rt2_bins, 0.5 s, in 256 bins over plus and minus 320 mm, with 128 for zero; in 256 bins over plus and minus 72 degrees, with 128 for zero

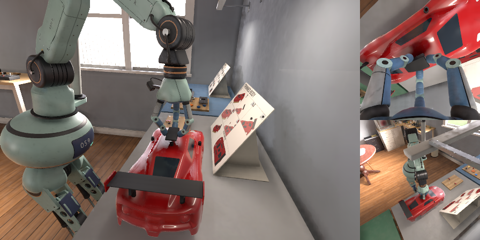R 490 -188 202, 0 -2 -100, 86 50 -1, 32, tips 0 -25 146, 19 11 145, -22 11 146. Base. Camera 559 -661 432, -10 92 -38, 99 13 4

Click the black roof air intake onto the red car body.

0 128 128 125 128 128 128 226 128 128 128 128 128 128 128 128 128 128 128 128
